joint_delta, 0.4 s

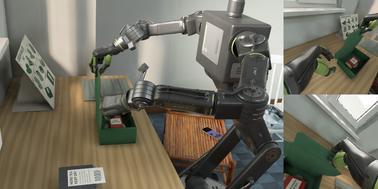R joints 75 26 -74 104 30 -87 72, 569 -54 257, 23 -1 -97, 97 -2 23, 0, tips 15 41 123, 25 52 126, 6 52 124, -10 40 59, -21 40 54. L joints 65 59 -68 86 116 -51 2, 530 218 223, -23 -60 -77, -93 36 0, 28, tips 15 -25 125, 24 -68 125, 6 -69 126, -10 -40 66, -21 -39 60. Torso joints 443. Base. Camera 699 1161 739, -24 -87 -42, -97 23 7

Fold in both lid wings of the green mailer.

R469519463567355504562500t506538476i493477488m499483489r500502497l500501498 L500500500500500500500501t500500500i500499501m500500500r500500499l500500500 B500500500
